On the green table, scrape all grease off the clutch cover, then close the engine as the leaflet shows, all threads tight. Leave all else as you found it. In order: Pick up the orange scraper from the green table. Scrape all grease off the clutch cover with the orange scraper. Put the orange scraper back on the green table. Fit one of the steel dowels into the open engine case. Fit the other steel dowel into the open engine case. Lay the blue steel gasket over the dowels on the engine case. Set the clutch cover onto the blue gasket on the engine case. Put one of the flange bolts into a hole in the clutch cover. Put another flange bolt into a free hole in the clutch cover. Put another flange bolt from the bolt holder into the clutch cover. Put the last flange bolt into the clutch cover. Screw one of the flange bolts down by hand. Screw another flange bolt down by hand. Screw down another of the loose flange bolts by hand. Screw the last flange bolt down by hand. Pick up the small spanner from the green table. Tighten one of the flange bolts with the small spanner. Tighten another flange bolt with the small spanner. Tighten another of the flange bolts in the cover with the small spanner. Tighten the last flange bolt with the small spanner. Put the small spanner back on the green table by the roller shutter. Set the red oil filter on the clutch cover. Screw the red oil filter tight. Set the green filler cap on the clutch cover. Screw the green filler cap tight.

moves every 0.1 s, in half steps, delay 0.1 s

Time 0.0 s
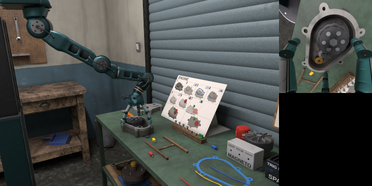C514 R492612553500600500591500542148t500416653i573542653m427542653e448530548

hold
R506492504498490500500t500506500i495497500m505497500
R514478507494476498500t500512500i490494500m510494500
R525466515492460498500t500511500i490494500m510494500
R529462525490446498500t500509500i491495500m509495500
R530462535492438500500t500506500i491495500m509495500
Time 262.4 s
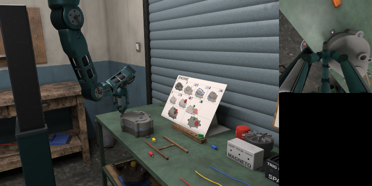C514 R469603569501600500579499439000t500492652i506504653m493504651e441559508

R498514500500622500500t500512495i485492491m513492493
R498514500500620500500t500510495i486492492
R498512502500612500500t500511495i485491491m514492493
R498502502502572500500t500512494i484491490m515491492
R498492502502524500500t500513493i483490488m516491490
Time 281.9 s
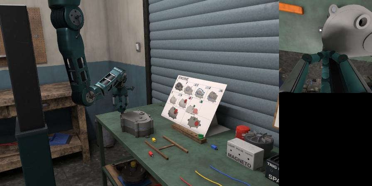C514 R468602568500600499533499406000t500493653i506503653m495503651e436560503

R504500502500380500500m528484477
R502508502500414502500
R500520502t500524484i470483474m527485478
R500520498498528500500t500517489i477487482m520489485
R500516496498584498500t500520487i474485479m522487483
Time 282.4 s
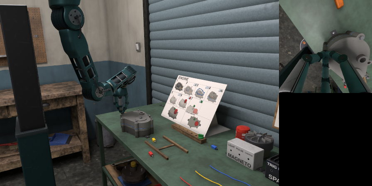C514 R468603569500600500587500451000t500493653i506503653m496503650e442558510

R500516498498614500500t500524483i470482473m526485478
R498516498498622502500
R498516496500620500500
R496516498500618500500t500525484m527484479
R496508498500588500500
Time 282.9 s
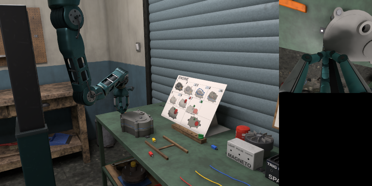C514 R469604569500600500512500401000t500493652i506503653m496503650e433561500

R496494500500542500500
R496490500500482500500m527484478
R498494502500424500500i469482473
R500496500500390500500t500523485i471483476m526485479
R502498500502382500500t500524484i470483474m527484478
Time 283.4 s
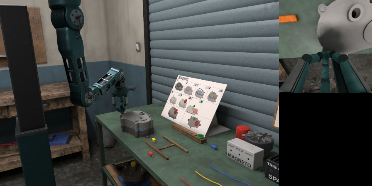C514 R468602568500600499499499400000t500493652i506503653m495503651e432561499

R504498502502380500500i469482473m528484477
R504500502500380502500
R502508502498412502500
R500520502498460502500t500521486i473484477m524486481
R500520500500520500500t500515490i480489485m517490488
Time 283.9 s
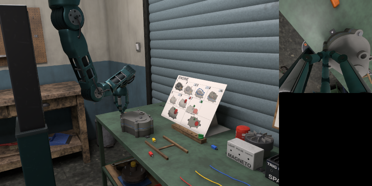C514 R468603569500600500585500447000t500493652i506503653m495503651e442558509

R500516496500578500500t500516490i479488484m518490488
R500516496498612500500t500523484i471483474m526485479
R498516498496622500500t500520488i475485480m521488485
R498516498498620500500t500517491i479488485m517490489
R498516498500618500500t500518490i477487484m519489488
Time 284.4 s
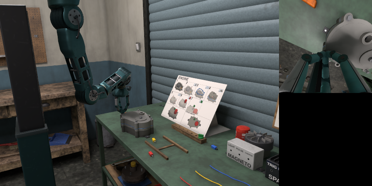C514 R469604569500600499535499406000t500493652i506503653m496502650e435561502

R496514498500592500500t500517491i479488485m517490489
R496514500500546500500t500513494i484491490m513493494
R496514500500514500500t500508496i489494494m507496497
Rt500507497i491495495m506497499
Rm506497498
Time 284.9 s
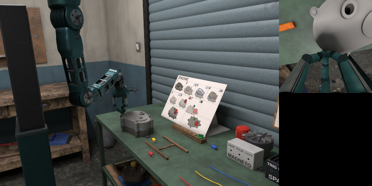C514 R469604568500600500473500404000t500492653i507504653m496503650e430561497

R496508500
R496496500t500508496i490494494
R498490500498476502500
R500492500500428500500i489494494
R500496500500394500500t500509495i488493493m509495495
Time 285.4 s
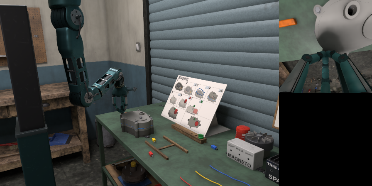C514 R468602569500600499487499401000t500492653i507504654m495503652e431561498

R502498500500382500500t500510495i487493492m510494495
R504498502500380502500t500511494i486492491m511494494
R502500502500380502500i485491491m512493493
R500508502500406502500t500512493i484491490m513493492
R500520502500454502500t500510495i487492492m510494494
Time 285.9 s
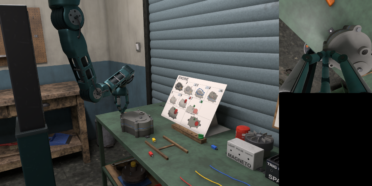C514 R468602569501600500581500441000t500492653i506504654m495503652e440559507

R500522500500514500500t500504497i494496496m503498498
R500520498498574500500
R500518498498610500500t500510494i487492491m510494495
R500518498498620500500t500508496i490494494m505497498
R500516498498620500500
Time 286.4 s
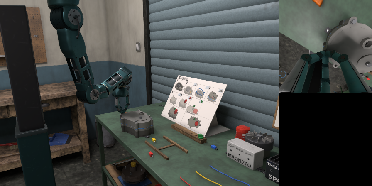C514 R468604569500600500547500412000t500492653i507504653m496503650e438560505

R498516498500620500500t500508497m506497499
R498510498500596500500
R498496500500550500500
R498490500500494500500
R500492500500436500500i489494494m507496496
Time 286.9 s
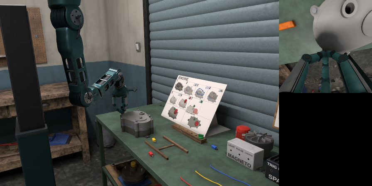C514 R468603568499600499475499403000t500492653i507504654m495503652e431561498

R500496500500396500500t500509495i488493493m509495495
R502498500502382500500t500510495i487493493m510494495
R502498502502380500500t500511495i486492492m511494494
R502500502500380502500t500511494i485491491m512493493
R502506502500402502500t500512493i484491490m513493492
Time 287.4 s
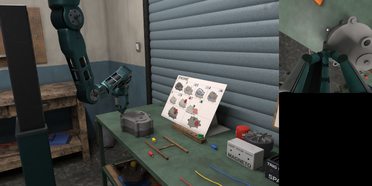C514 R468602568501600500566499425000t500492653i507504654m495503652e437560504

R502518502500450502500t500511494i486492491m511494493
R500522500498508500500t500505497i494496496m503498498
R500520498498568500500t500504498
R500520498498606500500t500511494i486492491m510494494
R500518498498620500500t500508496i490494494m506497498
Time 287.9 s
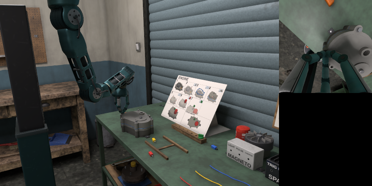C514 R468604569500600500567500426000t500492653i507504654m495503650e440559507

R500518498498622500500
R498518498500620500500
R498512500500600500500
R498498500500556500500
R498490500500500500500
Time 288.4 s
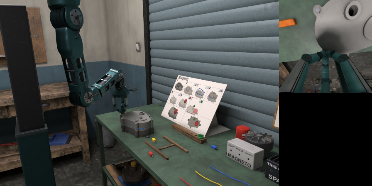C514 R469603568500600500475499403000t500492653i507504653m495503650e431561498

R500492500500440500500t500508496i489494494m507496497
R500494500500398500500t500509496i488493494m509495496
R502498500502382500500t500510495i487493493m510494495
R502498502502380500500t500511495i486492492m511494494
R502500502500382500500t500512494i485491490m512493493
